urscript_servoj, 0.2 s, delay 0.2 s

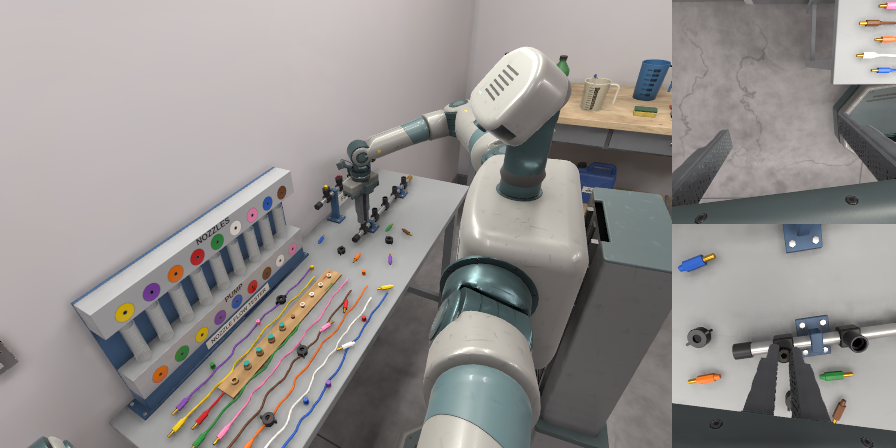R joints 80 71 -94 106 -97 78 -120, 522 -470 74, 0 0 -100, -42 -91 0, 14. L joints 18 108 -21 111 105 -81 14, 397 602 261, 0 0 -100, 0 -100 0, 128. Torso joints 773. Base. Camera 75 613 876, 38 -73 -57, -91 -40 -9
servoj([1.4005, 1.2468, -1.6435, 1.8538, -1.6914, 1.3628, -2.0905]) # right
rq_move(228) # right
servoj([0.3121, 1.8833, -0.3739, 1.9378, 1.8339, -1.4222, 0.2427]) # left
rq_move(0) # left
set_torso([0.773])
set_base([0.000, 0.000, 0.0000])

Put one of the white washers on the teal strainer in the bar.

servoj([1.3983, 1.2466, -1.6448, 1.8548, -1.6930, 1.3611, -2.0890]) # right
rq_move(206) # right
servoj([0.3131, 1.8840, -0.3748, 1.9382, 1.8344, -1.4219, 0.2426]) # left
set_base([0.000, 0.000, 0.0004])
